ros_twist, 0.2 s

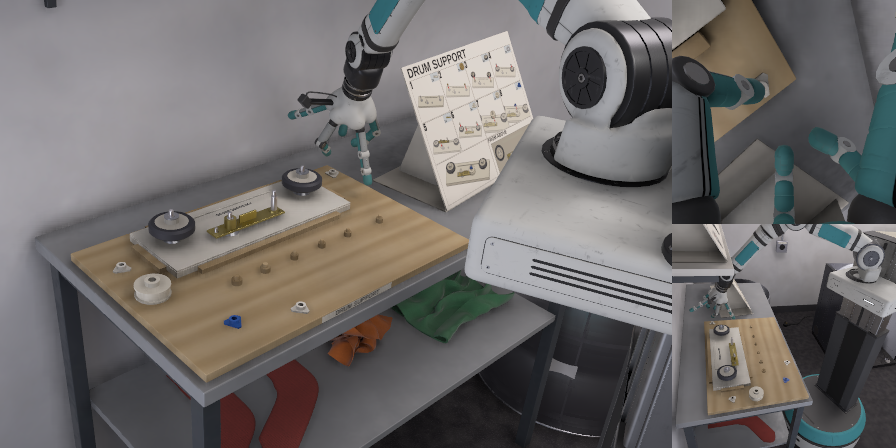R 591 -491 84, 28 -26 -93, -33 -93 16, 50, tips 0 -38 140, 112 -36 130, 18 24 133, -18 24 133, -112 -37 130. Base. Camera 43 900 748, 32 -81 -50, -91 -40 7

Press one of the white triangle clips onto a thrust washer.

twist: {linear: {x: 0.005, y: 0.007, z: -0.036}, angular: {x: 0.18, y: 0.19, z: 0.00}}
gripper: {position: 0.039}
thumb: {thumb_x: 0.000, thumb_y: 0.035, thumb_z: -0.019}
index: {index_x: 0.000, index_y: 0.000, index_z: 0.000}
middle: {middle_x: 0.000, middle_y: 0.000, middle_z: 0.000}
ring: {ring_x: -0.006, ring_y: 0.003, ring_z: -0.001}
little: {little_x: 0.000, little_y: 0.000, little_z: 0.000}
cmd_vel: {linear: {x: 0.000, y: 0.000}, angular: {z: 0.00}}
